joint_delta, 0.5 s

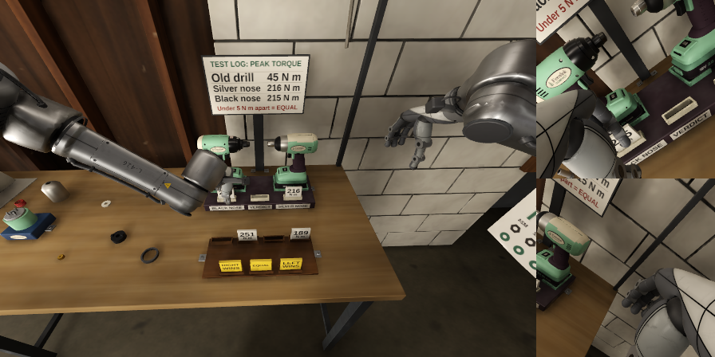R joints 44 83 -22 132 70 -84 57, 568 -356 1243, 0 1 -100, 100 0 0, 82, tips 11 2 134, 25 100 136, 7 100 136, -11 100 131. L joints 102 50 -121 124 37 -58 121, 621 105 1049, 3 0 -100, -100 -1 -3, 13, tips 15 -30 134, 17 -72 136, 7 -47 79, -11 -44 71. Torso joints 829. Base. Camera 140 -4 1536, 76 -3 -65, -4 -100 0

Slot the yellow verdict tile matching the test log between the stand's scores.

R499500500500499501500499t500500500m500501500r500501500 L499420522642493343639499t500501500i500500500m499500501r500500500 B500500500
